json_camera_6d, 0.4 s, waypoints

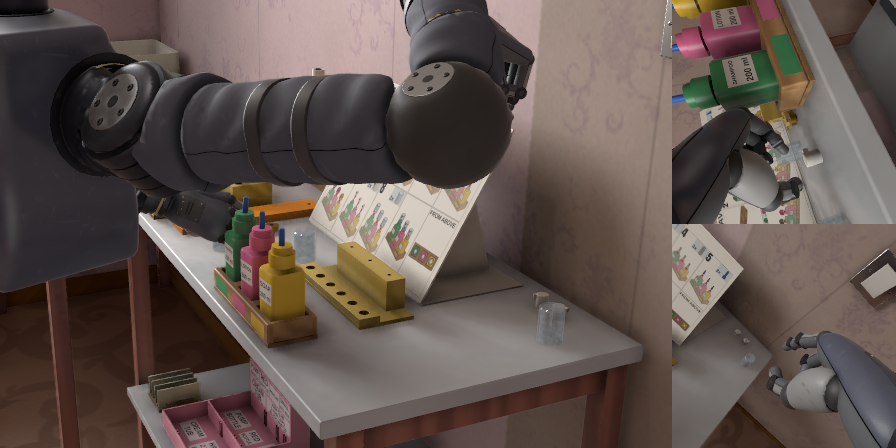R 162 -114 1118, -1 94 34, 79 -20 58, 2, tips 32 57 115, 27 109 123, 5 40 87, -10 38 59, -22 37 56. L -148 26 1544, 53 28 80, -77 -24 59, 18, tips 15 -23 124, 15 -70 126, 7 -43 74, -10 -40 66, -21 -39 59. Base. Camera 1413, 1 -94 -34
{"right": {"position": [0.162, -0.114, 1.118], "rotation": [-0.618, -0.276, 0.736, 0.786, -0.200, 0.585], "gripper": 0.002, "thumb": [0.032, 0.057, 0.115], "index": [0.027, 0.109, 0.123], "middle": [0.005, 0.040, 0.087], "ring": [-0.010, 0.038, 0.059], "little": [-0.022, 0.037, 0.056]}, "left": {"position": [-0.148, 0.026, 1.544], "rotation": [-0.356, 0.930, -0.089, -0.771, -0.239, 0.591], "gripper": 0.018, "thumb": [0.015, -0.023, 0.124], "index": [0.015, -0.070, 0.126], "middle": [0.007, -0.043, 0.074], "ring": [-0.010, -0.040, 0.066], "little": [-0.021, -0.039, 0.059]}, "base": [0.000, 0.000, 0.000]}

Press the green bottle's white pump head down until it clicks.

{"right": {"position": [0.162, -0.114, 1.118], "rotation": [-0.618, -0.276, 0.736, 0.786, -0.199, 0.585], "gripper": 0.096, "thumb": [0.015, -0.012, 0.123], "index": [0.024, 0.106, 0.124], "middle": [0.006, 0.103, 0.126], "ring": [-0.010, 0.039, 0.064], "little": [-0.021, 0.039, 0.059]}, "left": {"position": [-0.148, 0.026, 1.544], "rotation": [-0.356, 0.930, -0.089, -0.771, -0.239, 0.591], "gripper": 0.018, "thumb": [0.015, -0.023, 0.124], "index": [0.015, -0.070, 0.126], "middle": [0.006, -0.043, 0.074], "ring": [-0.010, -0.040, 0.066], "little": [-0.021, -0.039, 0.059]}, "base": [-0.001, 0.000, 0.000]}
